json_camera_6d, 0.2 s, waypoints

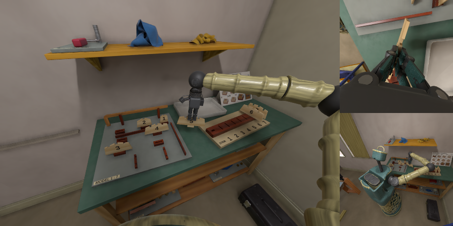R 135 26 690, 0 81 58, 14 -57 81, 6. Base. Head 1 36. Camera 1484, 0 -81 -58
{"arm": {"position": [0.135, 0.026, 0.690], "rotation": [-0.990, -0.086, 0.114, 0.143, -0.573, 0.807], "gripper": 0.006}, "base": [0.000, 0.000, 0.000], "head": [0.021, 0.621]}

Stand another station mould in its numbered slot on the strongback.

{"arm": {"position": [0.188, 0.013, 0.702], "rotation": [-0.965, -0.157, 0.211, 0.262, -0.559, 0.787], "gripper": 0.000}, "base": [0.000, 0.000, 0.000], "head": [0.020, 0.621]}
